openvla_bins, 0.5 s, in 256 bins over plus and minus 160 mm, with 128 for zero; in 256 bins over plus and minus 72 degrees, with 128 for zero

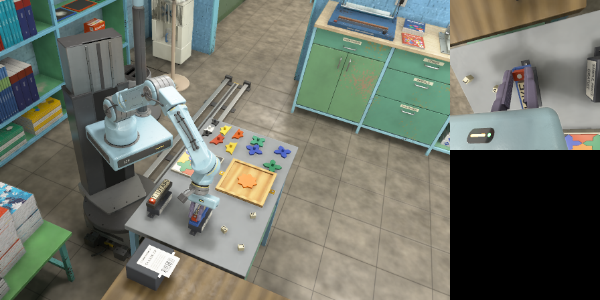R -114 227 1318, -25 94 24, -92 -31 24, 19. Base. Camera 1140, 11 -75 -65

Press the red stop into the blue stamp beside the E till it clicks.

129 126 131 128 128 128 0 128 128 128
